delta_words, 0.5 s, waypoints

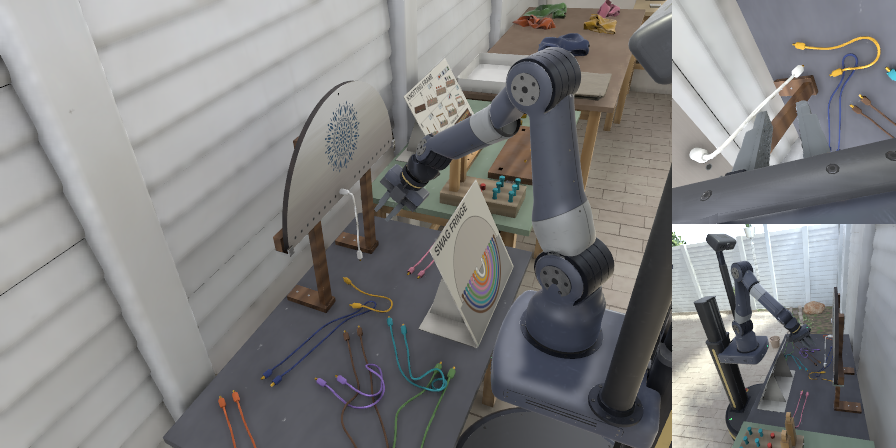R 48 756 1113, -54 82 20, 67 56 -48, 27. Base. Camera 1040, -6 57 82, 99 10 0

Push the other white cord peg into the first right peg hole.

R right 1 down 51 away 11 tipnear 18 cw 25 tipleft 11 B500500500
